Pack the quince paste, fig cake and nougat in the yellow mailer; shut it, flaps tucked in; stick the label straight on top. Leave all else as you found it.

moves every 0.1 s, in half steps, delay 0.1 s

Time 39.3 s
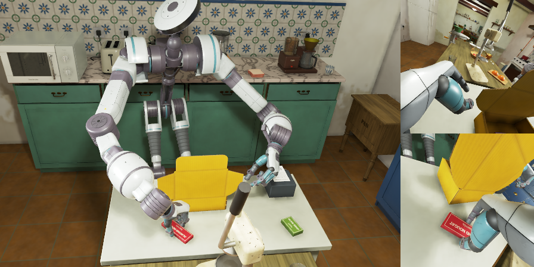C532 R488751475505600495566500575028t521522653i523584655m509555579e404681540 L561718512426561473465500594010t522464653i524420655m508446593e609720660

R504428497500506500500
R507408495501516503500
R511398492501524503500e473454491
R513398491502530501500e470454494
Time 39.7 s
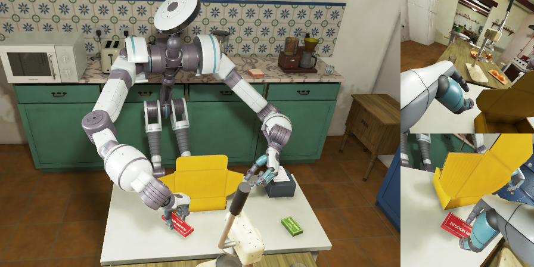C532 R488737474504600495570501571028t521522653i523584655m509555579e401676539 L561718512426561473465500594010t522464653i524420655m508446593e609720660

R514402489500534500500e469458496
R516408490500536500500e470462498
R515412492502536501500e474462498
R516414494502536501500e472464502
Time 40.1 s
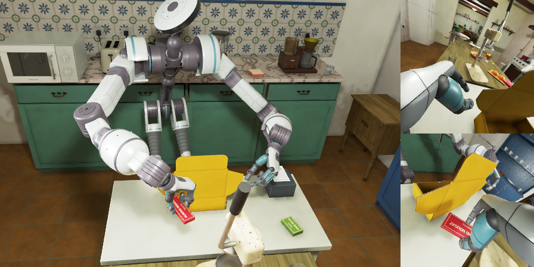C532 R491716472502600495585501552028t521522653i523584655m509555579e394667538 L561718512426561473465500594010t522464653i524420655m508446593e609720660

R517416497500536500500e472464502
R515418501498536499500e473464500
R514420503498536499500e472460502
R514424507500538500500e471458504
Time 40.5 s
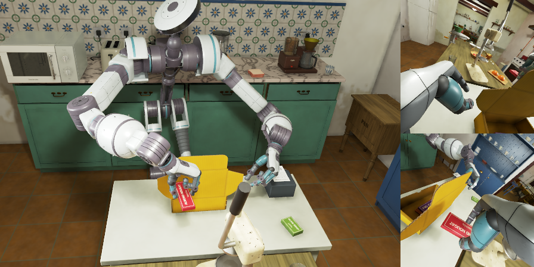C532 R495698472500600495596501527028t521522653i523584655m509555579e389659538 L562718512426561473465500594010t522464653i524420655m508446593e609720660

R513424509499538502500
R514430516497536501500
R514434522497536501500
R512440530497536501500
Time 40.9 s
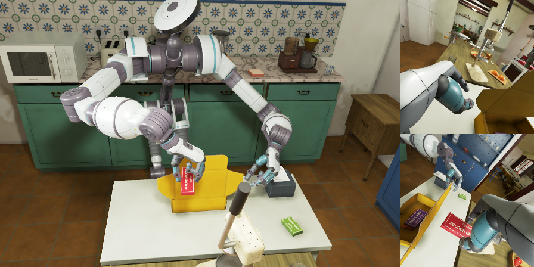C532 R498682474498600494600502499028t521522653i523584655m509555579e384650538 L562718512426561473465500594010t522464653i524420655m508446593e609720660

R509444536497536501500
R509450545496536500500e471456510
R510456552496536500500
R509466560496536500500
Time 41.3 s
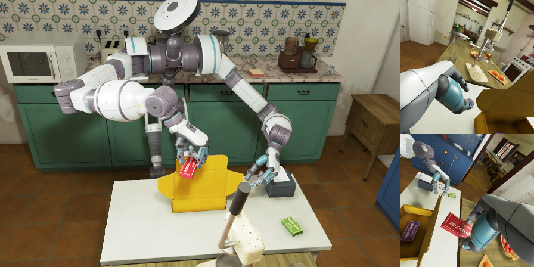C532 R500670482496600492596502472028t521522653i523584655m509555579e378641540 L561718512426561473465500594010t522464653i524420655m508446593e609720660

R507474568495536502500
R505484572496536503500
R506492574497536501500e493472505
R506506574497536501500e498474504
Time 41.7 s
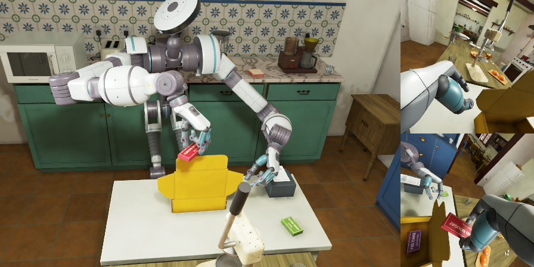C532 R501664496493599490585501447028t521522653i523584655m509555579e374634542 L561718512426561473465500594010t522464653i524420655m508446593e609720660

R506516574495536502500
R508528571497536501500
R508544566499536502500
R508560557500536500500
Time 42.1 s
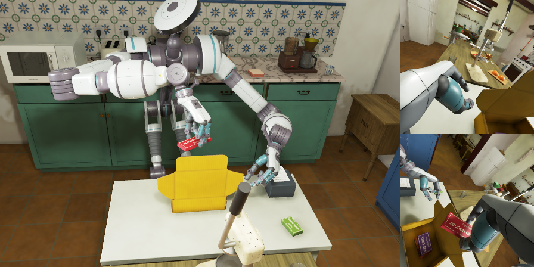C532 R502668512491599490568499427028t521522653i523584655m509555579e375631542 L561718512426561473465500594010t522464653i524420655m508446593e609720660

R509574549500536500500e534522485
R510588538501536498500e541532484
R511596528501534498500e541542484
R511604519504530497500e542550487
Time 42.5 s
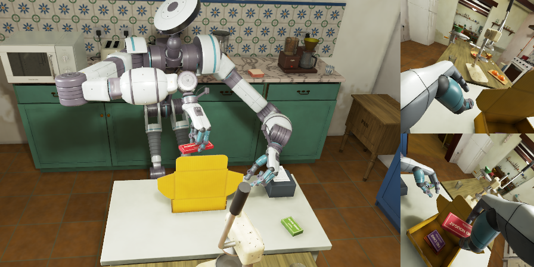C532 R504683522490599492545498411028t521522653i523584655m509555579e382636539 L561718512426562473465500594010t522464653i524420655m508446593e609720660

R510604512502528496500e538554490
R509604504502526496500e530560493
R507604499502522496500e529562496
R507598495501518498500e523554498
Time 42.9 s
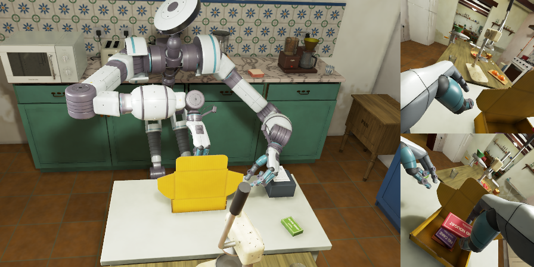C532 R506706525491600497525499403028t521522653i523584655m509555579e389648537 L562718512426562473465500594010t522464653i524420655m508446593e609720660

R506586492501514498500e522548500
R505562494501508498500e511534501
R501538494501504498500
R499514497
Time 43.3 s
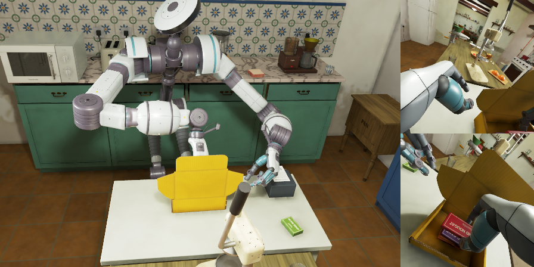C532 R508725524493600499514500401028t521522653i523584655m509555579e394658537 L562719512426562473465500594010t522464653i524420655m508446593e609720660

hold
hold
hold
R498506499500500496500
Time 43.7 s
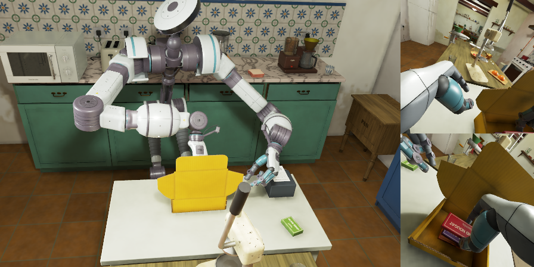C532 R508727523493600499514500401028t521522653i523584655m509555579e393659537 L561718512426562473465500594010t522464653i524420655m508446593e609720660

R495516497500500491500
R491530496503500486500
R491540496503500481500
R492550498503500486500e469532514
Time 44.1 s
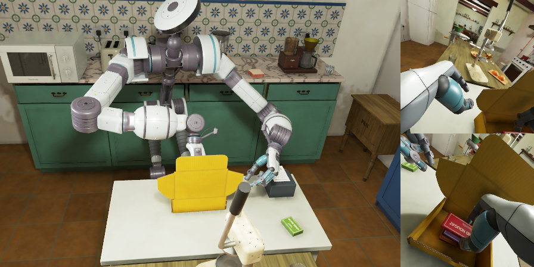C532 R507730523499600500514500401028t521522653i523584655m509555579e389663538 L562718512426561473465500594010t522464653i524420655m508446593e609720660

R496554500e487528509
R500546500499500497500e497522505
R502532501t501511499i501490498m500501500
R500522500t500504500i500497500m500501500
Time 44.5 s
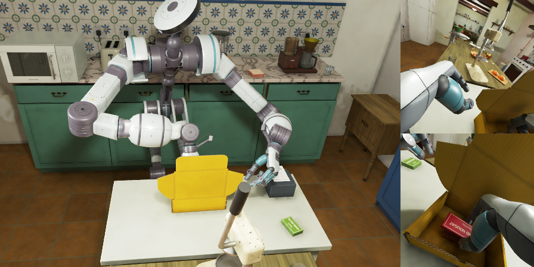C532 R507741522506600501514500401028t521522653i523584655m509555579e385669541 L561718512426562473465500594010t522464653i524420655m508446593e609720660

R499516502t500499500i500501500m500499500
R497516501502500501500m500499500
Ri500501500
Rt501500500i500501500
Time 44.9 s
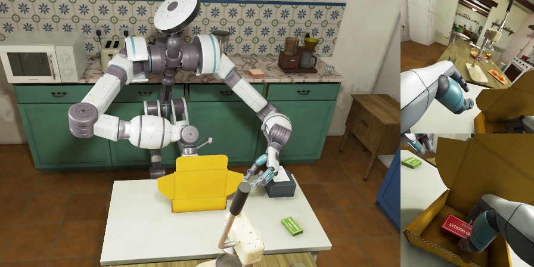C532 R507743522507600500514499401030t521519653i523585655m509555579e385671541 L561718512426562472465500594010t522464653i524420655m508446593e609720660

Rt500498500i499504500
Rt500496500i499509500m500500504
Ri498513500m500500507
Rt500499500i498515501m500500510
Rt500502500i498513501m500500508
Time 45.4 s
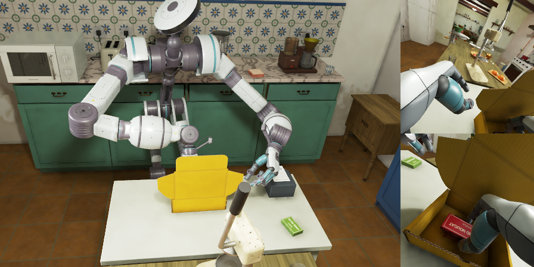C532 R507743522507600499514499401035t521516653i522588654m509554582e385671541 L561718512426561472465500594010t522464653i524420655m508446593e609720660

Rt500503500m500500506
Rt500503500m500500504
Rt500503500i500501500
Rt500503500i500499500
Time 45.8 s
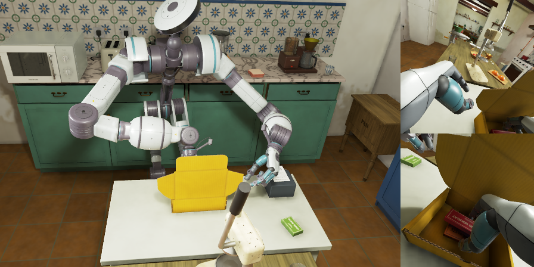C532 R507744522506600500514499401039t521518653i521600655m509554592e385671541 L561718512426561473465500594010t522464653i524420655m508446593e609720660

R500502500
Ri500498500
Ri500497500
R500502500
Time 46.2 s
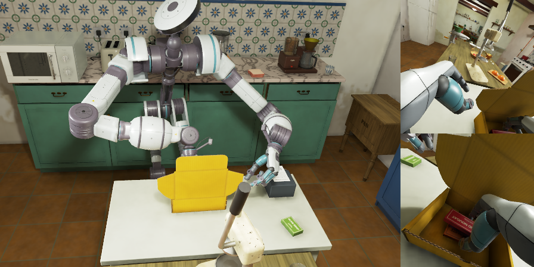C532 R507744522506600500514499401036t521520653i521599655m509554593e385671541 L561718512426561473465500594010t522464653i524420655m508446593e609720660

R500492500i500497500
R499478502i500497500
R500454500i500497500e498474495
R498434499t500501500i500498500e492462494
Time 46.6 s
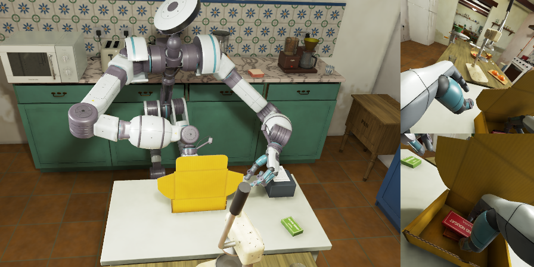C532 R507742522506600500514500401034t521521653i521596655m509554593e385670541 L561718512426561473465500594010t522464653i524420655m508446593e609720660

R486418502500502496500t500504500i500496500e473458500
R468416507501502489500t500508500i501493500e448462510
R436436504502506479500t500510500i501490500e399480533
R408460497502508470500t500511500i501489500e357500559
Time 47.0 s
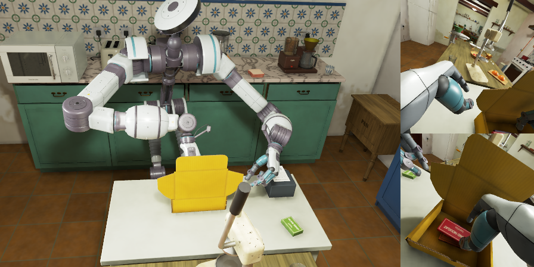C532 R504726523510600500513499401028t521524653i522591655m509554593e379662541 L562718512426561472465500594010t522464653i524420655m508446593e609720660

R390480493501508465500t500501500i500498500e340506582
R387488489502510463500t501505499i501494499m500500498e342502596
R388490483502510463500t500501500i500498500m500500501e351498610
R391490478501510465500t500503500m500500501e366492615
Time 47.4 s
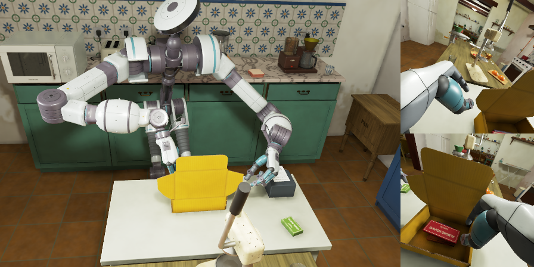C532 R483719522534594500506497400017t521532653i523583654m509554592e348662557 L561718512426561472465500594010t522464653i524420655m508446593e609720660

R399492466500510464500t500499500i500501500e388486610
R408496455501510462500t500506499i501494499m500500498e411486599
R424498441501508462500t500502500i500499500m499500500e435490579
R439500428502508463500t500503500i500497500m500500499e461494552
